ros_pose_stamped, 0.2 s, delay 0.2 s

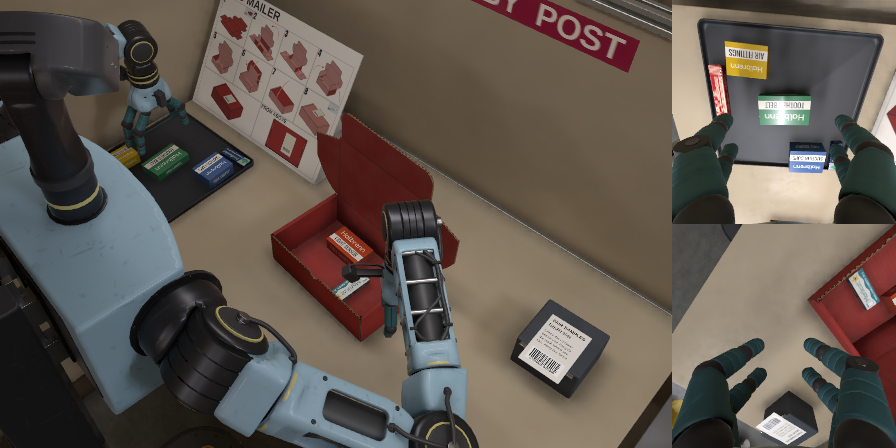R 403 -208 966, 0 0 -100, 65 76 0, 40, tips 18 -28 131, 19 28 131, -19 28 131, -19 -28 131. L 376 492 908, 0 0 -100, 99 16 0, 106, tips 18 61 131, 19 -61 131, -19 -61 131, -19 61 131. Base. Camera -88 -618 1919, 43 49 -76, 75 -66 0
right_pose: {position: {x: 0.4030, y: -0.2077, z: 0.9661}, orientation: {x: 0.345, y: 0.939, z: -0.002, w: 0.000}}
right_gripper: {position: 0.0400}
right_thumb: {thumb_x: 0.0184, thumb_y: -0.0279, thumb_z: 0.1312}
right_index: {index_x: 0.0186, index_y: 0.0283, index_z: 0.1308}
right_middle: {middle_x: -0.0186, middle_y: 0.0283, middle_z: 0.1310}
right_ring: {ring_x: -0.0186, ring_y: -0.0278, ring_z: 0.1310}
left_pose: {position: {x: 0.3758, y: 0.4920, z: 0.9084}, orientation: {x: -0.649, y: -0.761, z: 0.000, w: 0.002}}
left_gripper: {position: 0.1059}
left_thumb: {thumb_x: 0.0184, thumb_y: 0.0610, thumb_z: 0.1309}
left_index: {index_x: 0.0186, index_y: -0.0611, index_z: 0.1313}
left_middle: {middle_x: -0.0186, middle_y: -0.0607, middle_z: 0.1310}
left_ring: {ring_x: -0.0186, ring_y: 0.0607, ring_z: 0.1310}
base: {forward: 0.0000, left: 0.0000, turn_left: 0.000}

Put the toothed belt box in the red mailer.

right_pose: {position: {x: 0.4031, y: -0.2078, z: 0.9660}, orientation: {x: 0.345, y: 0.939, z: -0.001, w: 0.000}}
right_thumb: {thumb_x: 0.0184, thumb_y: -0.0286, thumb_z: 0.1312}
right_index: {index_x: 0.0186, index_y: 0.0284, index_z: 0.1307}
right_middle: {middle_x: -0.0186, middle_y: 0.0286, middle_z: 0.1308}
right_ring: {ring_x: -0.0186, ring_y: -0.0280, ring_z: 0.1309}
left_pose: {position: {x: 0.3760, y: 0.4908, z: 0.8867}, orientation: {x: -0.649, y: -0.761, z: 0.000, w: 0.002}}
left_gripper: {position: 0.1095}
left_thumb: {thumb_x: 0.0183, thumb_y: 0.0640, thumb_z: 0.1310}
left_index: {index_x: 0.0186, index_y: -0.0641, index_z: 0.1313}
left_middle: {middle_x: -0.0186, middle_y: -0.0637, middle_z: 0.1310}
left_ring: {ring_x: -0.0186, ring_y: 0.0637, ring_z: 0.1310}
base: {forward: 0.0000, left: -0.0001, turn_left: 0.000}
